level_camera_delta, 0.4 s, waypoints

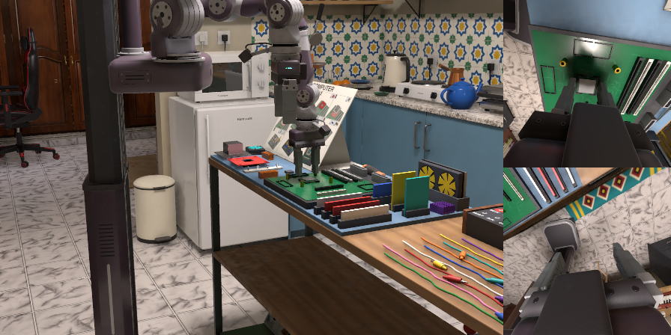R 72 216 1389, 0 100 0, 13 0 -99, 94. L 157 445 1792, 1 100 0, 94 -1 34, 43. Base. Camera 512, 0 24 97, 100 1 0

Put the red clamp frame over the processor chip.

R500499501500500500500 L455485576500546501511 B500500500
